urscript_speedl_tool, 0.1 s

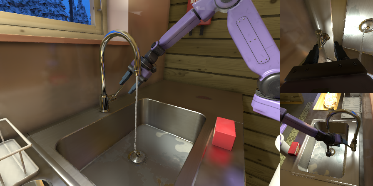R -54 185 615, -60 80 4, 69 54 -47, 52. Camera 1215, 1 33 94, 100 -3 0

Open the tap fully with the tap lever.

speedl(in_tool([0.000, 0.000, 0.000, 0.00, 0.00, 0.00]), a=5)
rq_move(128)
